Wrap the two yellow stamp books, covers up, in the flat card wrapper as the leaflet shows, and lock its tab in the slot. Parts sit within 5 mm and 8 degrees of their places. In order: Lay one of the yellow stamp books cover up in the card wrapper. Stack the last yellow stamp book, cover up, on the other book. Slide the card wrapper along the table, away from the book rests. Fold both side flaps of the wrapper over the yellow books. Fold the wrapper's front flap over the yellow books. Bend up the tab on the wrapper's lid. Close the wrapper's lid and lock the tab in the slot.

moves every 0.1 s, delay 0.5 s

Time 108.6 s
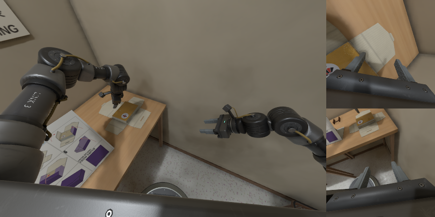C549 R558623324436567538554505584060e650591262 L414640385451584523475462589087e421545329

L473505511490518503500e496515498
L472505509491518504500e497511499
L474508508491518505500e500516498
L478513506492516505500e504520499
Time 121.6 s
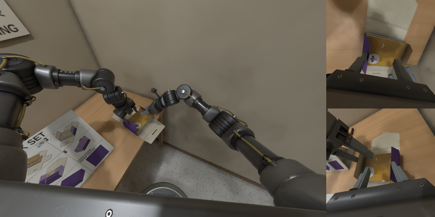C549 R474635359423563511532523592060e572599310 L457636350512598518555478580074e395544319

R497513495 L503515505496500503500
R498513497 L503516503493500505500
R499511498 L502515502492500506500
R500509499 L501514501492500506500
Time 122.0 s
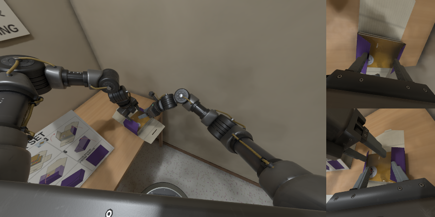C549 R471638355423563511532523592060e571602308 L460639354512598518555478580073e399546322

R500506500 L500513500492500506500
R500502500 L500511500493500504500
R501498500 L500508500496500503500
R505493497498501495500 L500505500
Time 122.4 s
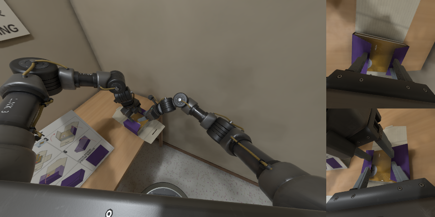C549 R470643353423563511532523592060e570605306 L461645356508599511556486582074e405549324

R511489493497502489482
R518489489496503484500 L500504500500500500500
R525491485496503481463 L500504500500500500505
R530496481496503480500e503476513
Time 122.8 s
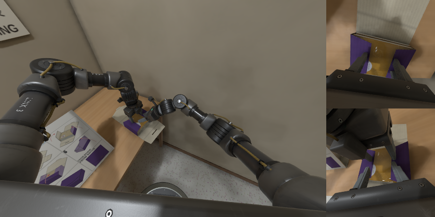C549 R470645353423563511532523592060e570606306 L461649356501600501557499582074e414552328

R534500479495503479468e506470515
R536505478495503479500e506467516
R536509478495503479490e504466516
R535514479495504479500e499467514
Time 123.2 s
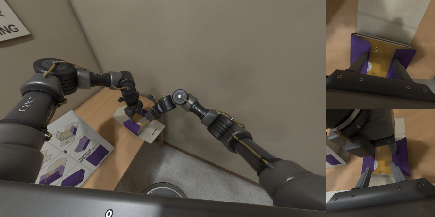C549 R475641349434574510538521590046e571602309 L461650356499600500557500582074e416552329

R532517480495504479500e493466513
R528520482494503479500e485468511
R524522485495503480500e478473508
R518521491495503482500e472478505
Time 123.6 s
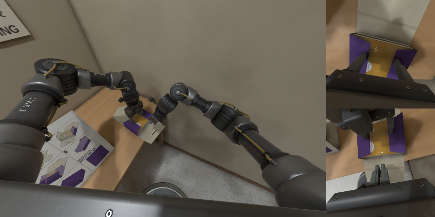C549 R488642341456590508546515587000e573592314 L461650357499600500557500582078e416552329

R511517495496503485500e471484502
R505510498498501491500e479491501
hold
R500501501500500499500
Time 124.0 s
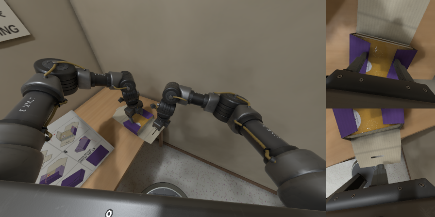C549 R500648334483598504554506584000e571579319 L461650357499600500557500582078e416552329

R500500501
hold
R500502500
R499506501e499499500
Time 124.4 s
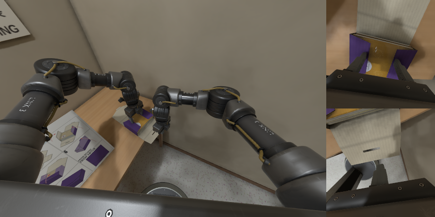C549 R504654331500600500557500582000e561573320 L461650357500600500557500582078e416552329

R499510501e497498500
R498511501e496498500
R499511500e498501499
R499510500e497499500
R499508501e498498500
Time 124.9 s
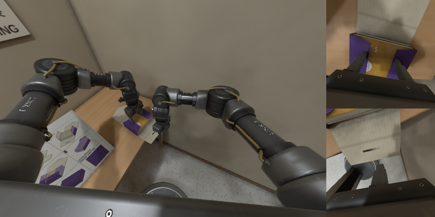C549 R504654331500600500557500582000e560572320 L461650357499600500557500582078e416552329

R499505501e497495501
R498503501e496494501
R497501502e494493501
R495500504e494494500
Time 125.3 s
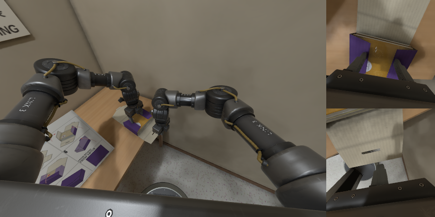C549 R504658331500600500557500582000e559572320 L461650357499600500557500582078e416552329

R495500504e494494500
R496500504e495495500
R496498503e498496500
R496497503501501502500e502497501
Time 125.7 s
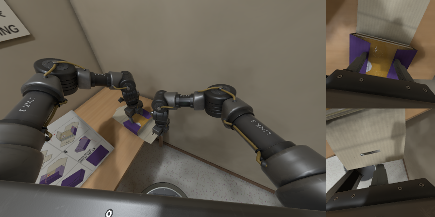C549 R503661332500600500557500582000e558571320 L461650356499600500557500582078e416552329

R496495503502501503500
R496493503505500506500
R496489503507500510500
R495486504509500514500
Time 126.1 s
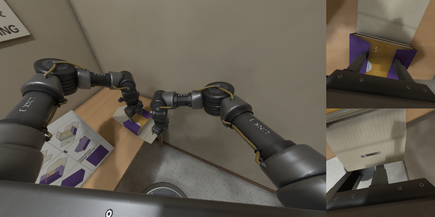C549 R502661332501600500557500582000e555569320 L461650357499600501556500583078e415552329

R493482504511500516500
R491479506512500517500e542507499
R488477508512500518500
R487478511512499518500
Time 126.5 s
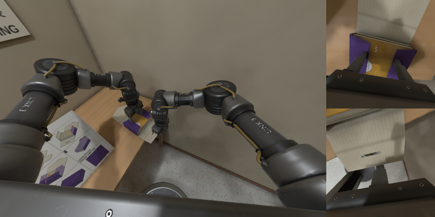C549 R502659333498600502557500582000e558567321 L461650357499600501556500583078e416552329

R486479514512498518500
R488482518510494517500
R490484523508490516500
R491487527507487515500
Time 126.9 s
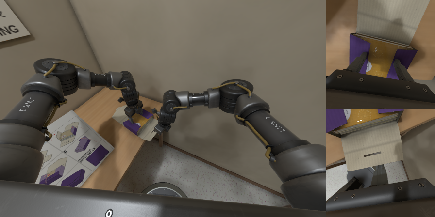C549 R500653334479597515557499582000e572568322 L461650357499600501556500583078e415552329

R490489528506485515500
R490492529505483514500
R490494528504483513500
R489497528503483511500
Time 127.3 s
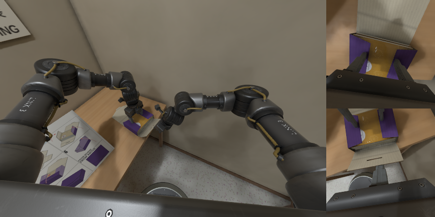C549 R495645338457586528554500584000e586572320 L461650357499600501556500583078e416552329

R487499525502482510500
R487502520500481508500
R488506515499480505500
R489508511499483503500
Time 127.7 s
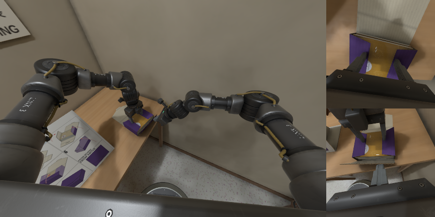C549 R492641348436574523536502593000e595576317 L461650357499600501556500583078e416552329

R491509508500489501500
R494510505500495500500
R496511504
R497512503
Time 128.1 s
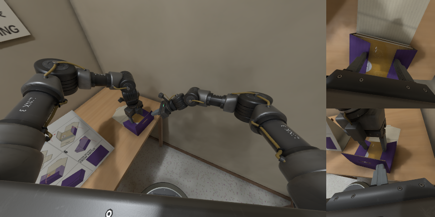C549 R487640358423563507512503599000e589577318 L461650357499600501556500583078e416552329

R498513502
R500511500
R501510500
hold
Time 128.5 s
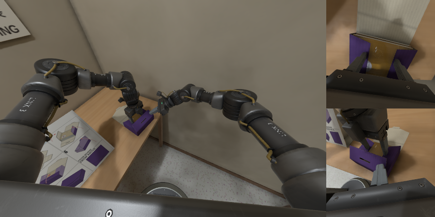C549 R484643361421561493494504600000e577576320 L461650357499600501556500583078e416552329

hold
R501506498
hold
hold
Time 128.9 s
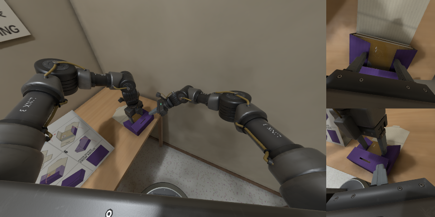C549 R483646362421561493494504600000e575578319 L461650357499600501556500583078e416552329

L501498499
L500491499499499499500
L497488502499493499500
R501506498 L493487505500485499503
L488490508500480500500
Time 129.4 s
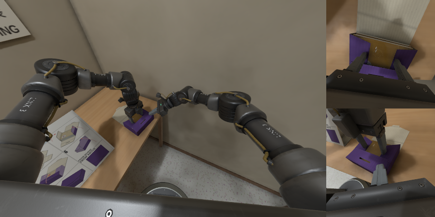C549 R483646362421560493494503600000e574578319 L461650357499600501556500583078e416552329

L486492510499479500500
L484494512499479500500
L482496513499479500500e492498498
L480497514499479500500e492499498
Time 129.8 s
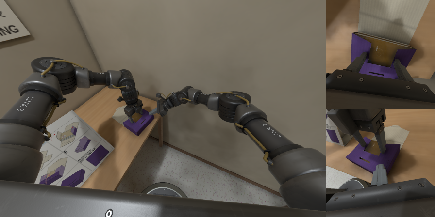C549 R482646362420560493494503600000e574578319 L461647357500600500554500584079e415551328

L479498516500479500500e494498497
L478499516500479500500e492501498
L477501517499479500500
L477502517499479499500
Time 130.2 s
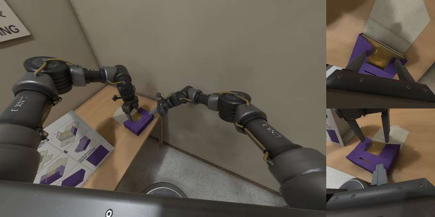C549 R483646362420560493494503600000e574578319 L456644360500600499529501596082e411550327

L477504516499479500500
L477505516500479500500
L478506516500479500500
L479508516500479500500
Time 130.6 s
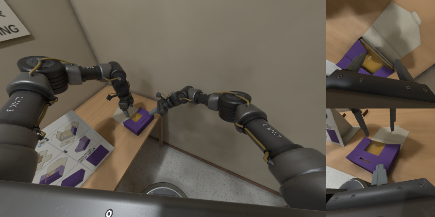C549 R482646362420560493494503600000e575578319 L447642366500600499500501600082e409549326

L480509515499479500500
L481510514499479500500
L482510513499479500500
L484513512500479500500
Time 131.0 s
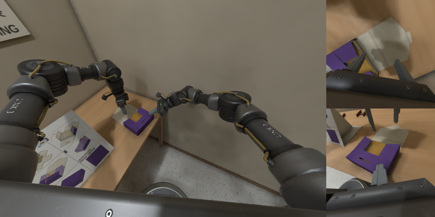C549 R483646362420560493494503600000e575578319 L438644372502600498471503596082e407552326

L486513511500479500500
L489514508500480500500
L492512507499482500500
L496509504500489500500
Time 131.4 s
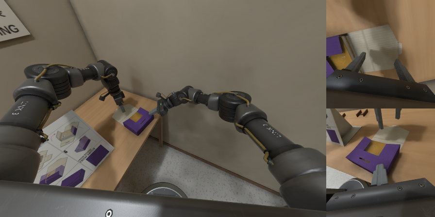C549 R483646362420560493494503600000e575578319 L430646377503600497445504584082e409556326

hold
hold
L499500500500500500500
hold
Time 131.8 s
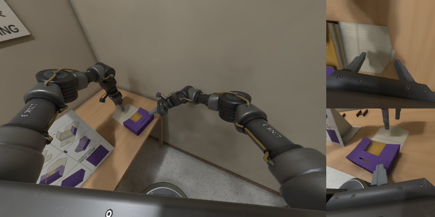C549 R483646362420560493494503600000e575578319 L424651381504600498424504565082e412561327

L500500501
L501501501
L501504501
L500507500
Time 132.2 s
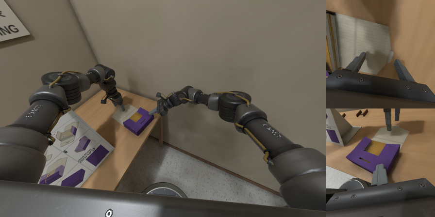C549 R483646362420560493494503600000e575578319 L423654382504600498418504557082e413563327

L500509500
L501510500
L501510500
L501508500
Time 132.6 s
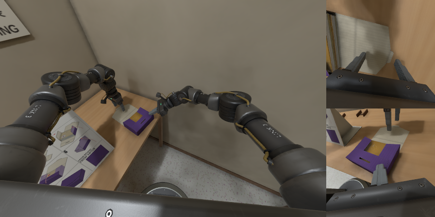C549 R482646362420560493494503600000e575578319 L423653382504600498418504557082e413563327

L500506500
L501504500
L502503499
L503501499
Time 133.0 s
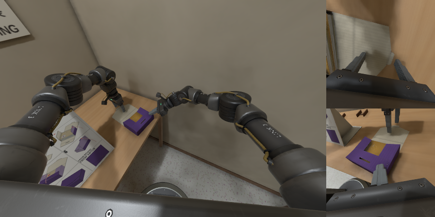C549 R483646362420560493494503600000e575578319 L424656382504600498418505557082e415565327

L503501498
L503500498
L503500498
L503498499
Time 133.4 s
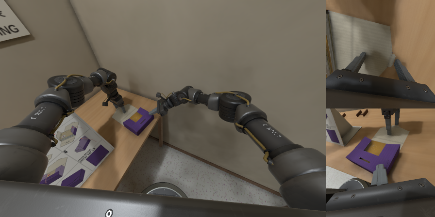C549 R483646362420560493494503600000e575578319 L424659382504600498418504557082e415567327

L503495500
L503493500
L500496502
L498500503
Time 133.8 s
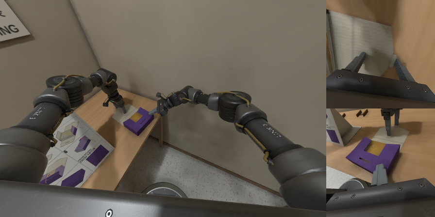C549 R483646362420560493494503600000e575578319 L425659381504600498418504557083e414566327

L498505503
L500507501
L502506499
L504502497
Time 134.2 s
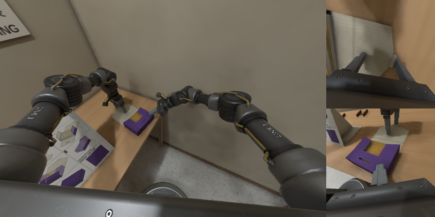C549 R483646362420560493494503600000e575578319 L425657381503600498418504557083e413565327

L504501498501500502500
L504502498501500503500
L503504499502500503500
L503505499
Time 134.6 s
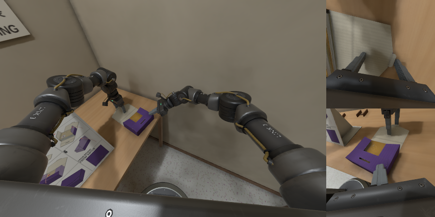C549 R482646362420560493494503600000e574578319 L424658382504600498418504557082e415566327

L503505500501500501496
hold
L503505500500500501496
R502506499
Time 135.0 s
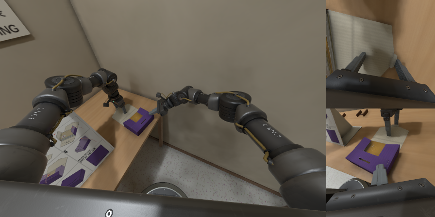C549 R483646362421560493494503600000e575578319 L425659381501600499418502557083e414566327

hold
hold
L503505500500501499505
R500506499
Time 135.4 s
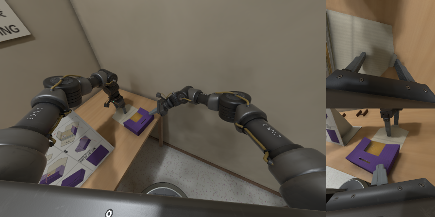C549 R483646363421560493494503600000e575578320 L425659381500600501418499557081e413566327

L503506500499500499505
L503506500499500500500
hold
hold
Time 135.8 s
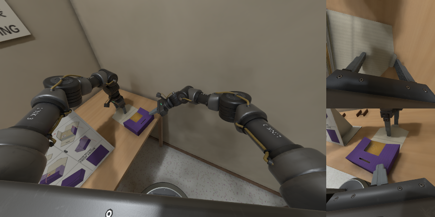C549 R483646363421560493494503600000e575578320 L425659381499600501418499557081e413566327

L503505499500501500505
L503504499501501501500
L504503499502501503505
L504502499502501503500e496496499
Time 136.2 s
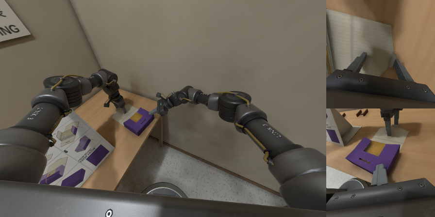C549 R483646362421560493494503600000e575578320 L425659381499600501417499556078e413566327

L505501499502501503505
L505500498501500502505
L505499498
L506500497
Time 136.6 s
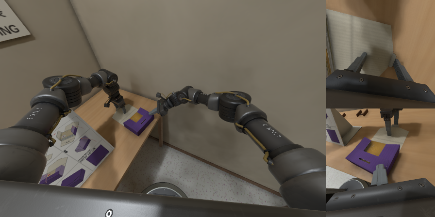C549 R483646362421560493494503600000e575578320 L425659381498600502417497556076e412566326

L507500497499501499500
L507501496498501497500
L506502497498500496500
L504503498497500495500
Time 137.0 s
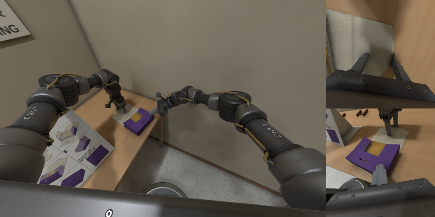C549 R483646362421560493494503600000e575578319 L426658380493600505418492557067e410564326

L502504500497500495500
L500504500497500496500
L499502501498500497500
L498498501498500498500
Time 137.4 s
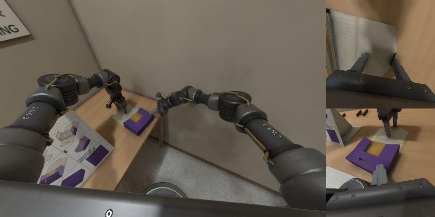C549 R483646362421560493494503600000e575578319 L428658379494600504418493557068e410564326

L495496503
L492496506498500498500
L490499508
L491503508
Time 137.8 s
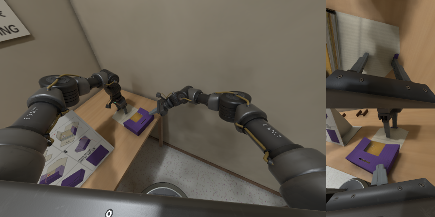C549 R483646362421560493494503600000e575578320 L429659379500600500418500557067e411565326

L493504505500500499500
L497503503
hold
hold
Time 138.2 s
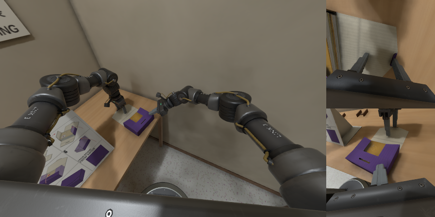C549 R483646362421560493494503600000e575578319 L427657379503600498418503557067e412565326

hold
hold
hold
L500501501
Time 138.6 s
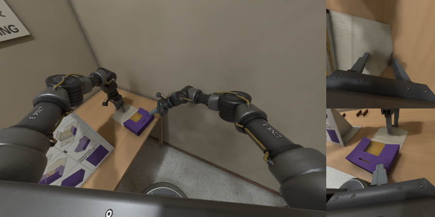C549 R483646362421560493494503600000e575578319 L424658381505600498418505557067e414566327

hold
hold
L500501501
hold
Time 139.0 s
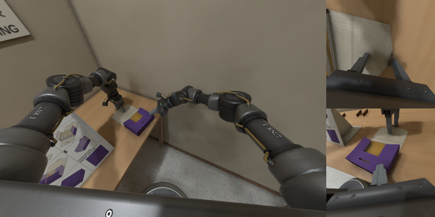C549 R483646362421560493494503600000e575578319 L424658381505600498418505557067e415566327

hold
L501502498499499500500
L502504496
L503503496500499500500
L503502497
L504501497
L504501498
